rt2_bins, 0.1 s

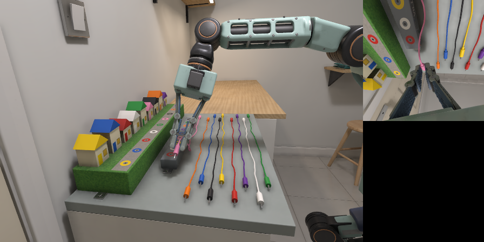R 676 190 93, 23 44 -87, -96 -7 -28, 10. Base. Camera 559 659 303, 21 -93 -31, -98 -21 -5

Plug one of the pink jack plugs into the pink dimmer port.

0 123 116 132 113 113 134 255 128 128 128
